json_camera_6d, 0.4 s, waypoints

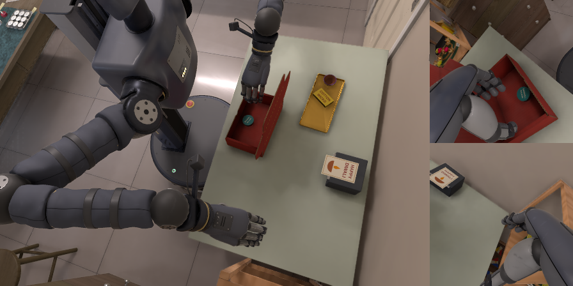R 56 181 704, 19 26 95, 95 21 -25, 96, tips 15 -12 123, 21 106 124, 4 106 125, -13 107 122, -28 104 102. L 127 -178 957, 23 36 90, 46 -86 23, 54, tips 15 -12 124, 21 -81 126, 4 -82 126, -12 -82 122, -28 -84 110. Base. Camera 989, -16 -34 -93
{"right": {"position": [0.056, 0.181, 0.704], "rotation": [0.261, -0.943, 0.208, 0.946, 0.207, -0.251], "gripper": 0.096, "thumb": [0.015, -0.012, 0.123], "index": [0.021, 0.106, 0.124], "middle": [0.004, 0.106, 0.125], "ring": [-0.013, 0.107, 0.122], "little": [-0.028, 0.104, 0.102]}, "left": {"position": [0.127, -0.178, 0.957], "rotation": [-0.857, -0.367, 0.363, 0.464, -0.856, 0.229], "gripper": 0.054, "thumb": [0.015, -0.012, 0.124], "index": [0.021, -0.081, 0.126], "middle": [0.004, -0.082, 0.126], "ring": [-0.012, -0.082, 0.122], "little": [-0.028, -0.084, 0.110]}, "base": [0.000, 0.000, 0.000]}

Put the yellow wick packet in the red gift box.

{"right": {"position": [0.056, 0.181, 0.704], "rotation": [0.262, -0.942, 0.208, 0.946, 0.207, -0.251], "gripper": 0.096, "thumb": [0.015, -0.012, 0.123], "index": [0.021, 0.106, 0.124], "middle": [0.004, 0.106, 0.125], "ring": [-0.013, 0.107, 0.122], "little": [-0.028, 0.104, 0.102]}, "left": {"position": [0.222, -0.296, 1.027], "rotation": [-0.722, -0.528, 0.448, 0.637, -0.759, 0.132], "gripper": 0.054, "thumb": [0.015, -0.012, 0.124], "index": [0.021, -0.081, 0.126], "middle": [0.004, -0.082, 0.126], "ring": [-0.012, -0.082, 0.122], "little": [-0.028, -0.084, 0.110]}, "base": [0.000, 0.000, 0.000]}
